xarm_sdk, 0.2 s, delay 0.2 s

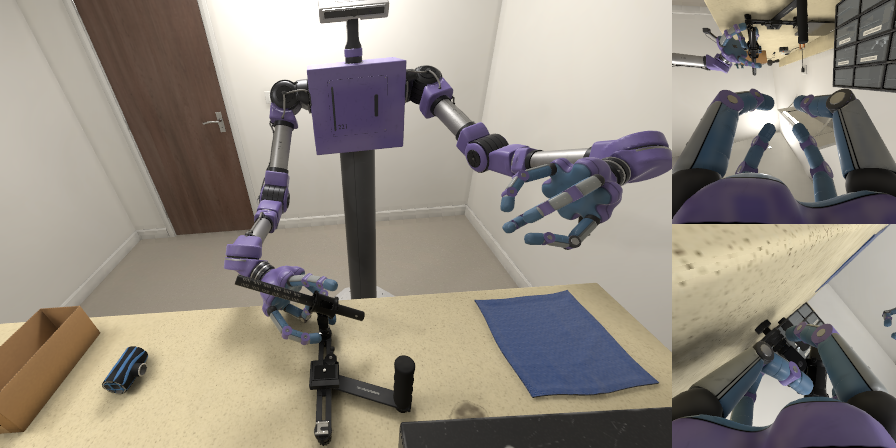R 781 -179 44, 59 73 -35, 22 27 94, 87, tips 0 34 121, 17 0 179, 0 140 161, -37 0 179. L 804 203 290, 27 -93 -24, 70 37 -61, 46, tips 0 33 179, 33 0 179, 0 -33 179, -33 0 179. Camera 1244 -138 600, -85 1 -53, 7 99 -8
right.set_servo_cartesian([780.8, -178.7, 44.2, 110.4, -0.2, 141.0])
right.set_gripper_position(378)
right.move_thumb(0.0, 33.9, 121.4)
right.move_index(16.8, -0.1, 179.0)
right.move_middle(0.1, 140.5, 160.6)
right.move_ring(-37.1, -0.4, 178.9)
left.set_servo_cartesian([804.3, 203.1, 289.6, -111.7, 48.6, 179.8])
left.set_gripper_position(201)
left.move_thumb(0.0, 32.8, 178.8)
left.move_index(33.0, 0.3, 178.7)
left.move_middle(-0.1, -33.0, 178.9)
left.move_ring(-32.5, 0.3, 178.6)

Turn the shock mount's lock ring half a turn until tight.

right.set_servo_cartesian([782.0, -182.0, 45.1, 110.2, 0.0, 157.5])
right.move_thumb(0.0, 34.4, 122.1)
right.move_index(17.3, -0.5, 179.5)
right.move_middle(0.1, 140.1, 159.9)
right.move_ring(-37.1, -0.8, 179.0)
left.set_servo_cartesian([804.4, 203.4, 289.5, -111.5, 48.7, 180.0])
left.set_gripper_position(202)
left.move_thumb(0.0, 32.5, 178.5)
left.move_index(32.8, 0.3, 178.7)
left.move_middle(-0.2, -32.7, 178.8)
left.move_ring(-32.9, 0.2, 178.7)
